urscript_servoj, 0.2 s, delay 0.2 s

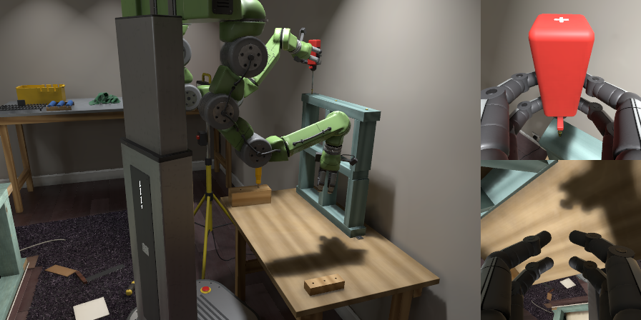R joints 20 -27 55 80 141 136 -109, 416 -267 227, 8 19 -98, -75 -64 -19, 20, tips 19 -19 147, 18 18 147, -18 18 146, -18 -18 146. L joints -21 13 63 65 127 89 -99, 717 75 659, 94 12 -33, 13 -99 0, 35, tips 19 25 146, 18 -26 146, -18 -26 146, -18 25 146. Torso joints 688. Base. Camera -623 -1039 743, 60 73 -31, 77 -64 1
servoj([0.3531, -0.4707, 0.9567, 1.4002, 2.4653, 2.3752, -1.8959]) # right
rq_move(214) # right
set_thumb([0.019, -0.019, 0.147]) # right
set_index([0.018, 0.018, 0.147]) # right
set_middle([-0.018, 0.018, 0.146]) # right
set_ring([-0.018, -0.018, 0.146]) # right
servoj([-0.3613, 0.2335, 1.1017, 1.1305, 2.2081, 1.5506, -1.7213]) # left
rq_move(184) # left
set_thumb([0.019, 0.025, 0.146]) # left
set_index([0.018, -0.026, 0.146]) # left
set_middle([-0.018, -0.026, 0.146]) # left
set_ring([-0.018, 0.025, 0.146]) # left
set_torso([0.688])
set_base([0.000, 0.000, 0.0000])

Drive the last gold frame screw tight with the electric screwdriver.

servoj([0.3520, -0.4676, 0.9569, 1.3968, 2.4639, 2.3766, -1.8957]) # right
set_thumb([0.019, -0.018, 0.147]) # right
servoj([-0.3574, 0.2246, 1.0893, 1.1284, 2.2191, 1.5455, -1.7128]) # left
rq_move(214) # left
set_thumb([0.018, -0.005, 0.132]) # left
set_index([0.017, 0.014, 0.127]) # left
set_middle([-0.018, 0.013, 0.127]) # left
set_ring([-0.019, -0.015, 0.126]) # left
set_base([0.000, 0.000, 0.0002])
